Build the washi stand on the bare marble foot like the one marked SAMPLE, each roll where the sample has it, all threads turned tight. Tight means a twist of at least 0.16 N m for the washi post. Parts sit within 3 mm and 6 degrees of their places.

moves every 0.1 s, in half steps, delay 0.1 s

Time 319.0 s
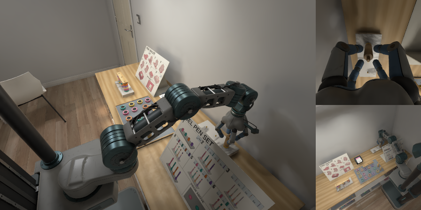C540 R584663378500600500402500520046t500467657i533500657m500533657r467500657e518583352

hold
R500500500500496500500t500512500i488500500m500488500r512500500
R500500500500506500500i495500500m500495500r506500500
R500502500500524500500t500500499i501500500m500495500r505500500
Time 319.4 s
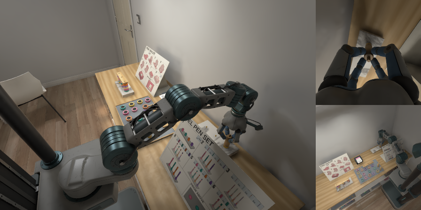C540 R584663378500600500400500499024t500478658i523500658m500522658r479500658e519584351

R500502500500552500500t500505497i493500497m500494497r505500497
R498502499500582500500t500512494i483500492m500484492r515500492
R498500499500606500500t500518492i474500486m500477487r522500487
R498500499500620500500t500519490i472500484m500475485r524500485
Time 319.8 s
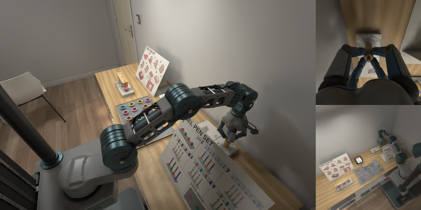C540 R584663378500600500409500541022t500479657i522500657m500520657r481500657e518583352

R498498499500624500500t500518491i473500485r524500486
R497498501502626501500
R497498501502626501500
R497498501500626500500
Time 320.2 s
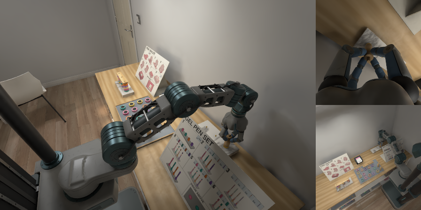C540 R584664377500600500474500597021t500480657i521500657m500520657r481500657e518583354

R496498502500626500500
R496498502502624501500
R496498502502624501500
R496498502502624501500
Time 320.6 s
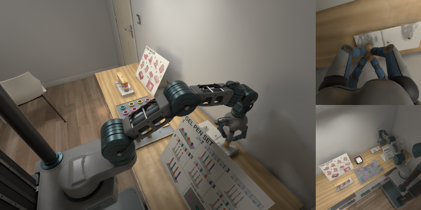C540 R584664377500600500559500581021t500480657i521500657m500520657r481500657e517583356

R498498503500626500500
R498498503500626500500
R498498503500624500500
R498498503502624501500
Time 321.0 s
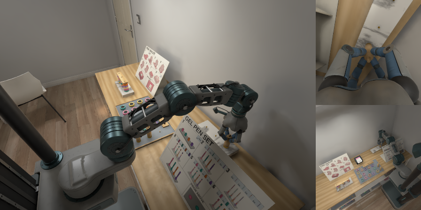C540 R584664377500600499600500504021t500480657i521500657m500520657r481500657e516584357

R500498504503624499500e493510512
R500498504501616498500
R500498504500600500500
R500498504500568500500
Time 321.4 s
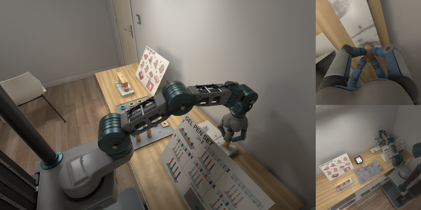C540 R584664377500600500569500428021t500480657i521500657m500520657r481500657e515586359

R500498504500532500500
hold
hold
R501496505501496498500t500513494i480499490m501481490r518499491
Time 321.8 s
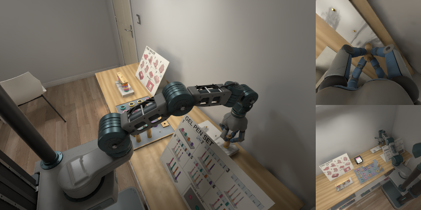C540 R584664377499600500551500414021t500480657i521500657m500520657r481500657e515586360

R501496505501490498500t500505498i493500497m500493497r506500497
R501496505501462498500t500499500i501500500m500501500r499500500
R500496504498430499500t500497500i503500500m500503500r497500500
R501498503498400499500t500495500i505500500m500504500r496500500
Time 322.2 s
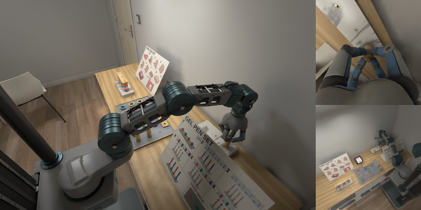C540 R584663377500600500564500424024t500479657i523500657m500522657r479500657e515586360

R502498501500382500500t500489500i511500500m500510500r489500500
R502500501500374500500i508500500m500511499r487500499
R500500500500374500500m500507500r491500500
R497500501500376500500r497500500
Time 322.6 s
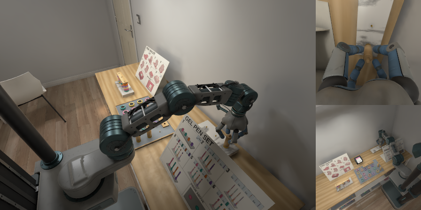C540 R584663378500600500600500496044t500469657i531500657m500532657r468500657e516584359

R501498498500376500500
R501500498500374500500m500499500
R500500500500374500500
R500500500500374500500
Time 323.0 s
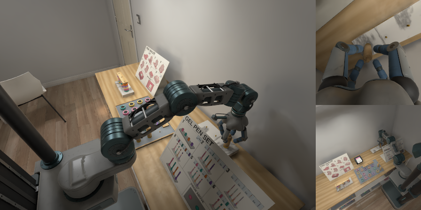C540 R584663378500600500566500576046t500467657i532500657m500533657r467500657e517583356

R500498500498376499500
R500500500498376499500
R499500502500374500500
R500500500500374500500
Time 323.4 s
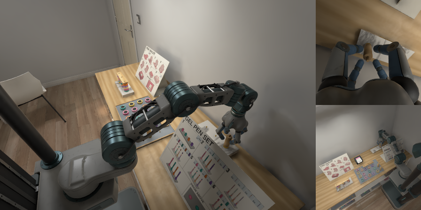C540 R584663378500600500494500600046t500467657i532500657m500533657r467500657e518582354

R501500498500376500500
R500500500500376500500
R500500500500378500500
R500500500500390500500
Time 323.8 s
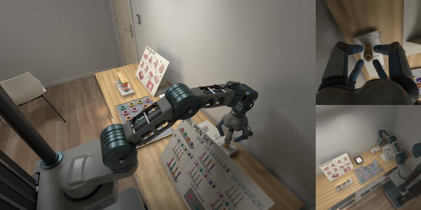C540 R584663378500600500412500548046t500467657i532500657m500533657r467500657e518583352

R500500500500412500500t500505500i494500500m500494500r505500500
R500500500501450498500t500511500i488500500m500488500r511500500
Rt500511500i488500500m500488500r511500500
R498498499500502500500t500511500i489500500m500489500r512500500
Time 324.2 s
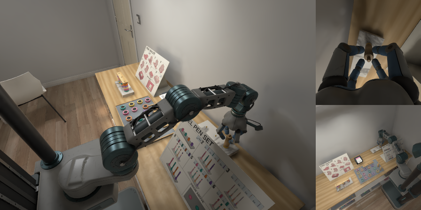C540 R584663378500600500400500498032t500474657i525500658m500526658r473500657e519584351

R500500500500512500500t500502499i496500498m500497498r503500498
R499502502500538500500t500505496i489500494m500491494r508500495
R499502502500566500500t500510493i482500489m500483490r514500491
R499500502500596500500t500511494i481500489m500482490r516500491
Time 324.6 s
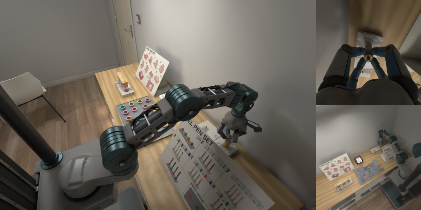C540 R584664377500600500401500516023t500479656i521500657m500521656r479500656e519583351

R499498502500614500500t500512494i480500489m500481490r517500491
R499498502500624500500t500513494i478500488m500479489r519500490
R499498502500626500500t500514493i477500487m500478488r520500489
R499498502500626500500
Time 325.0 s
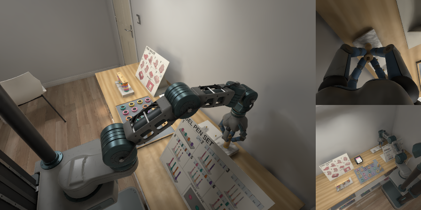C540 R584664377500600500444500583021t500479656i521500656m500520656r480500655e518583352

R499496502502624501500
R499496502502624501500
R499496502500626500500
R499496502500626500500e492504518
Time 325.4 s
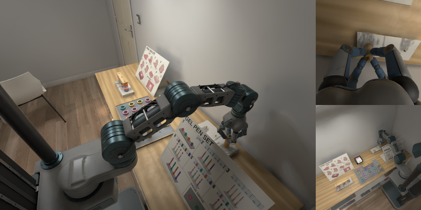C540 R584664377500600500529500596021t500479656i520500656m500520656r480500655e518583354

R499496502500626500500
R499496502500624500500
R499496502500624500500
R498496503501626498500
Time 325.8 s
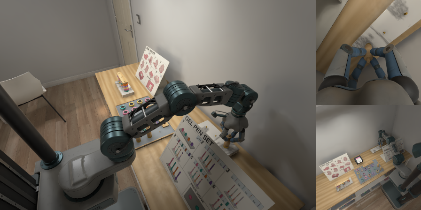C540 R584664377500600500593500537021t500480656i520500656m500520656r480500655e516584357

R498496503501626498500
R498496503502626501500
R498496503502622501500
R499496502500606500500
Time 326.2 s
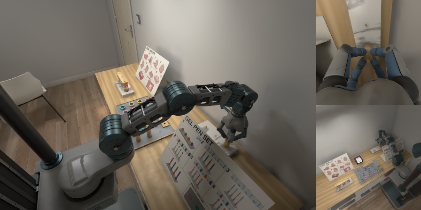C540 R584664377500600500587500450021t500480656i520500656m500520656r480500655e516585359

R499496502501586498500
R499496502501550498500
R499496502500518500500
R500496504500502500500
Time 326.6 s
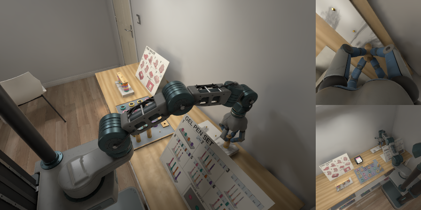C540 R584664377500600500552500414021t500480656i520500656m500520656r480500655e515586360

hold
hold
R500496504500496500500t500507497i488500494m500488494r510500495
R499496502500488500500t500499500i499500500m500499500r499500500
R499496502500460500500t500498500i502500500m500502500r498500500
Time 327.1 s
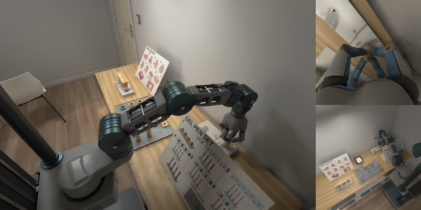C540 R584664377500600500551500414021t500480656i521500656m500520656r480500655e515586360

R499496502500426500500t500496500i504500500m500504500r496500500
R499498502500396500500t500491501i509500500m500509500r492500501
R502500501500382500500i510500500m500510500r489500501
R500500500500376500500t500494501i507500500r492500501
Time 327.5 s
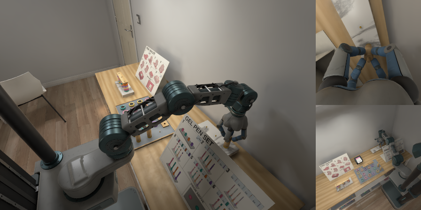C540 R584663378500600500584500446031t500475656i525500657m500525657r475500656e516585359

R501500498500374500500t500497501m500504501r496500501e501498494
R500498500500374500500i501500501
R500500500500378500500
R501500498500390500500t500499500
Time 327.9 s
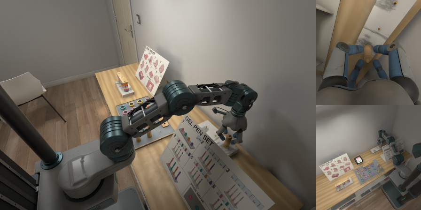C540 R584663378500600500595500532046t500468657i532500657m500533657r468500657e516584358

R499500497500408500500t500506500i494500500m500494500r506500500
R499500502500444500500t500512500i487500500m500487500r512500500
Rt500512500i487500500m500487500r512500500
R500500500500502500500t500506500i494500500m500494500r506500500
